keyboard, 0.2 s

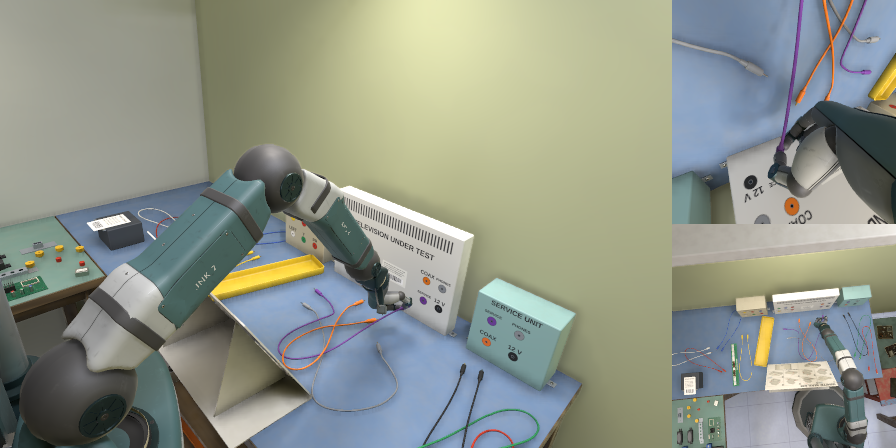R 206 634 873, 88 42 22, -47 69 55, 1, tips 18 34 107, 19 54 109, 6 45 62. Base. Camera 720, 2 43 90, 100 -5 0

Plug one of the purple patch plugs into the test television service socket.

> d11 f4 w8 k3 q3 l1 x1
